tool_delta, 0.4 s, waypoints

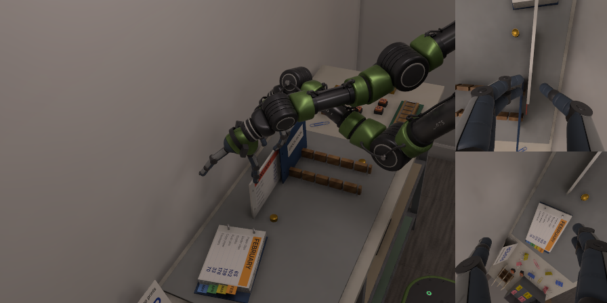R -90 961 1087, -35 94 1, 92 35 16, 126, tips 0 -75 145, 12 74 147, -12 74 146. L 32 1048 1316, -10 98 -19, -88 0 47, 26, tips 0 22 146, 12 -21 147, -12 -21 147. Base. Camera 1243, -6 63 78, 100 10 0

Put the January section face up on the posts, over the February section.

R499500500t500500500i500500500m500500500 L500498547500500499500t500500500i500500500m500500500 B500500500
